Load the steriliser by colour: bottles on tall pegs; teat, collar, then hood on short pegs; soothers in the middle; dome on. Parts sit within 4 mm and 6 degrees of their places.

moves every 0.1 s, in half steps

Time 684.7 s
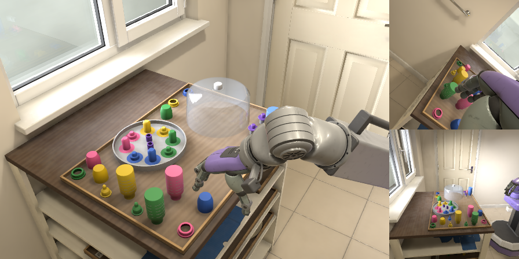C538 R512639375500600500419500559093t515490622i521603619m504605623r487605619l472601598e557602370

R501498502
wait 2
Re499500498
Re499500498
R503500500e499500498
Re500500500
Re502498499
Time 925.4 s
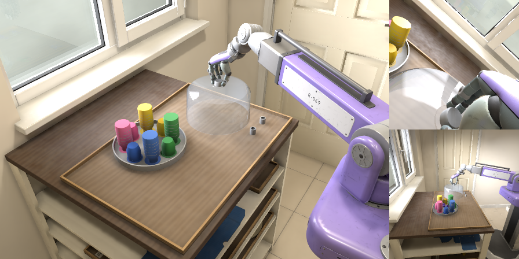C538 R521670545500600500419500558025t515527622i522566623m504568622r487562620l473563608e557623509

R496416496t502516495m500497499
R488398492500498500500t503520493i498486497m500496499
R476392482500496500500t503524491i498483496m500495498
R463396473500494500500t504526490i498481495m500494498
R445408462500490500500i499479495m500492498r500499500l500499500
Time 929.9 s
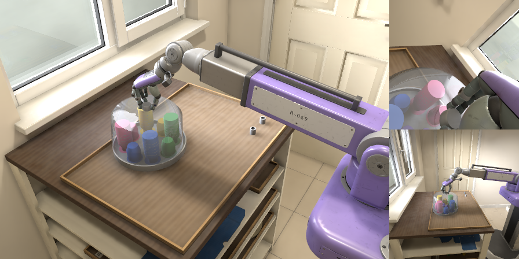C538 R459667502495600504403494523025t515526622i521565623m504568623r487560620l472561608e510621482

R515498493499500499500
R513498495t502516495i499489498m500498500
R508500497498500496500t502518494
R504502498t503518494m500497499
R500502500498500496500t503517494
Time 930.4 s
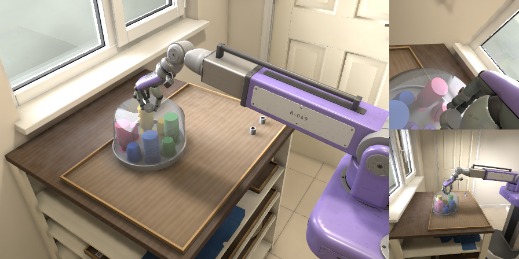C538 R461668501497600504403496523025t515526622i521565623m504568623r487560620l472561608e511621481

R497504503497500497500t503516495
R496504504496500496500
R493506507497500494500t502518494i499488498m500498500
R490504507497500494500t502519494
R492502506
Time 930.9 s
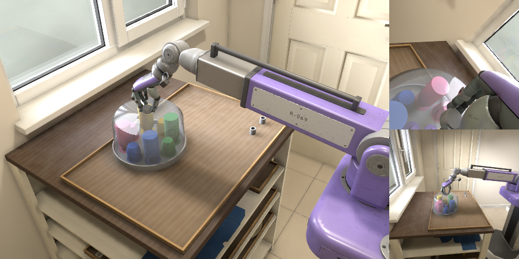C538 R459670502501600501403501523025t515526622i521565623m504567623r487560620l472561608e507622484

R497498503499500499500t503518494
Rt503517495
hold
Rt502516495i500489498
R501498501
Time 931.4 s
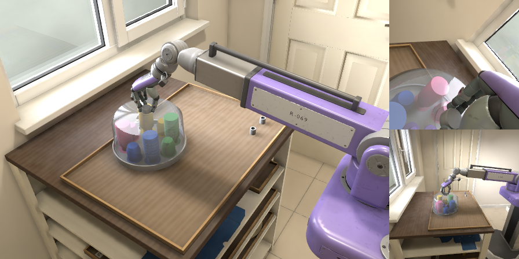C538 R458670502501600501403501523025t515526622i521565623m504567623r487560620l472561608e506622484

R500502503t502515495
R499506504
R497506503
R499504501t501508498i499495499m500499500
Rt500500501i499500500m500500499
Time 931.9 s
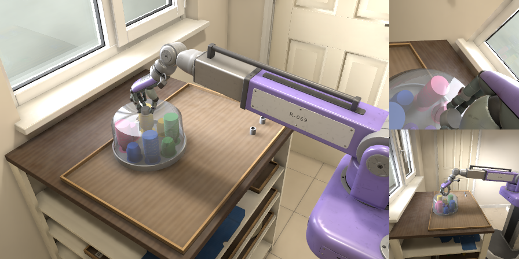C538 R457672503501600501403501523026t515525622i521566623m504568623r487560620l472561608e505623485

Rt500499500i500501500m500501500r500501500l500501500
Rm500501500
Rt500500499i501501500m500502500r500502500l500502500
Rt500499500i500501500m500502500r500502500l500502500
Rt500495500i500506500m500505500r500506500l500506500
Rt500493500i500509500m500508500r500511500l500511500
Rt500495500m500506500r500512500l500512499
Rt500498500m500503500r500510500l500510499
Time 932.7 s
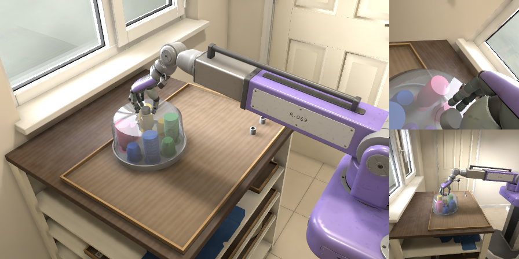C538 R457672503501600501403501523042t515519622i522575623m504576623r487571620l472573608e505623485

Ri499501500
hold
hold
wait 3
R503490500
R503478500
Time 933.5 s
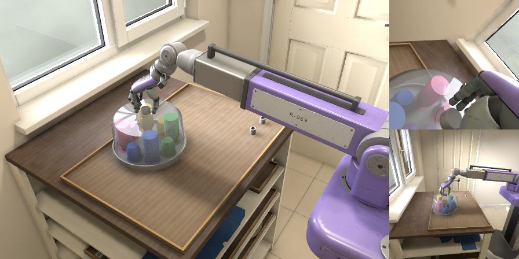C538 R457671503501600501403501523043t515518622i521576623m504576623r487576620l472578607e505623485

R509462508500502500500
R520452519500504500500
R540452539500508500500
R562460559500514500500
R577470576500518500500
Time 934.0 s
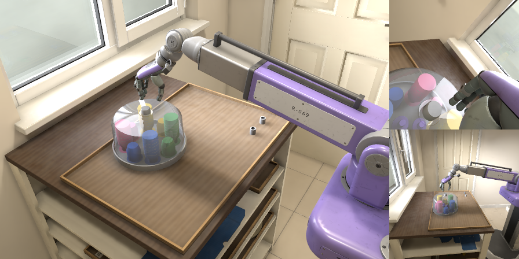C538 R464662510501600501404501528043t515518622i521576623m504576623r487576620l472578607e511615489

R583476584500518500500
R584480586500518500500
R585484584500520500500
R584486583500520500500
R584486583501520499500
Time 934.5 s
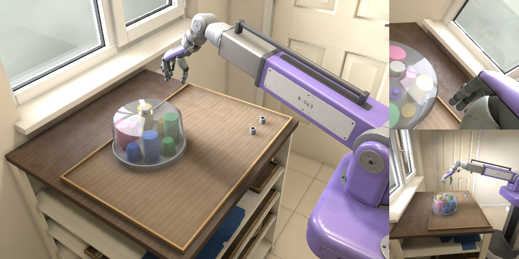C538 R484657530501600500410501543043t515518622i521576623m504576623r487576620l472578607e527611503

R583488584501518499500
R584490586501518499500
R580492579500518500500
R572494572500518500500
R559496557501514499500
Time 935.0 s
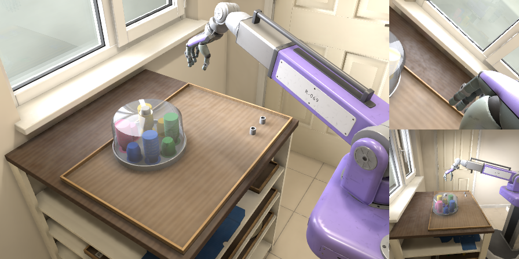C538 R503655550501600499418501557043t515518622i521576623m504576623r487576620l472578607e541609517

R545496543501510499500
R527498526501506499500
R513498512
hold
R500498497500500500500
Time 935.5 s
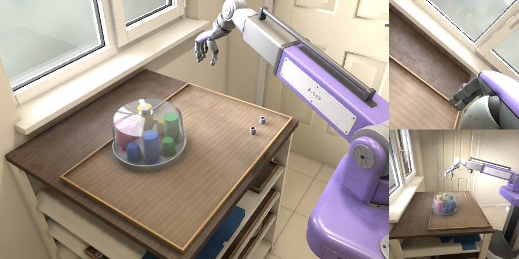C538 R510655557502600500421501561043t515518622i521576623m504576623r487576620l472578607e545609521

R501498499
hold
hold
hold
hold
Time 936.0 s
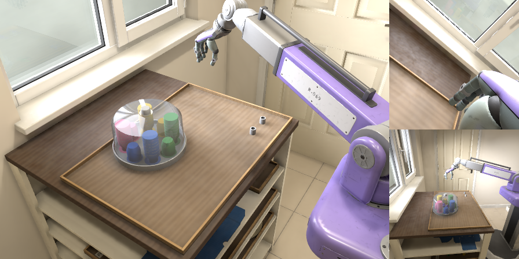C538 R510655557501600500421501561043t515518622i521576623m504576623r487576620l472578607e545609521

hold
hold
hold
hold
hold
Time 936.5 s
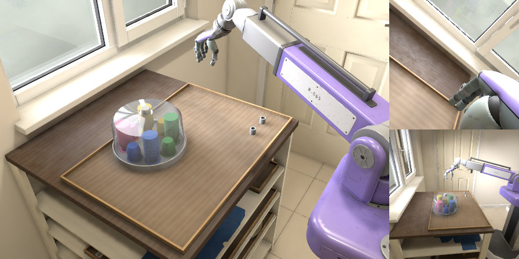C538 R510655557502600500421501561043t515518622i521576623m504576623r487576620l472578607e545609521

done
